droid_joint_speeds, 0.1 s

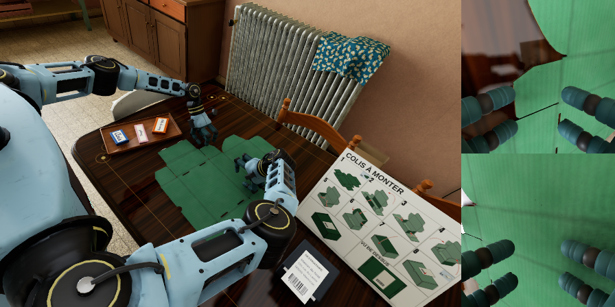R joints 74 17 -98 48 -60 56 -73, 588 -40 32, 0 54 -84, -1 -84 -54, 39, tips 19 -28 112, 19 28 112, -19 28 112, -19 -28 112. L joints 73 30 -97 47 -54 63 -88, 589 168 26, -1 -54 -84, -1 -84 54, 39, tips 19 28 112, 19 -27 112, -19 -27 112, -19 27 112. Torso joints 672. Base. Camera 125 -350 715, 53 44 -72, 73 -67 13

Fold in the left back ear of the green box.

[0.00, 0.00, 0.00, 0.00, 0.00, 0.00, 0.00, 0.65, 0.000, 0.000, 0.000, 0.000, 0.000, 0.000, 0.000, 0.000, 0.000, 0.000, 0.000, 0.000, 0.00, 0.00, 0.00, 0.00, 0.00, 0.00, 0.00, 0.65, 0.000, 0.000, 0.000, 0.000, 0.000, 0.000, 0.000, 0.000, 0.000, 0.000, 0.000, 0.000, 0.000, 0.000, 0.000, 0.00]
